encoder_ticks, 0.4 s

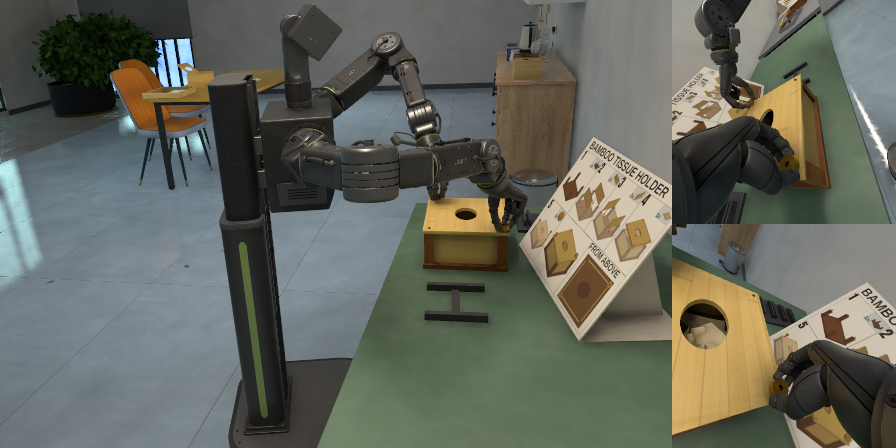R joints 122 72 -124 120 86 -46 17, 484 -253 112, 0 1 -100, 85 53 1, 15, tips 13 25 104, 21 52 105, 4 54 105, -8 36 47, -18 35 42. L joints 127 26 -125 126 92 -23 25, 376 -26 112, 0 1 -100, -27 96 1, 16, tips 13 -25 104, 20 -53 105, 4 -54 105, -9 -36 47, -18 -35 43. Torso joints 595. Base. Camera 111 -1396 592, 1 93 -37, 100 -3 -6
3434,2870,638,3408,3029,1522,2242,15,13,25,104,21,52,105,4,54,105,-8,36,47,-18,35,42,3489,2338,626,3487,3095,1781,2330,16,13,-25,104,20,-53,105,4,-54,105,-9,-36,47,-18,-35,43,595,0,0,2048

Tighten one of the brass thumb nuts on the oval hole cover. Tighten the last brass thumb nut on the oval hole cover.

3434,2869,639,3405,3039,1521,2220,2,12,25,104,21,53,105,4,55,105,-8,36,46,-18,34,43,3494,2334,622,3490,3074,1782,2365,3,13,-24,104,20,-54,105,4,-55,105,-9,-35,47,-18,-35,42,595,0,0,2048
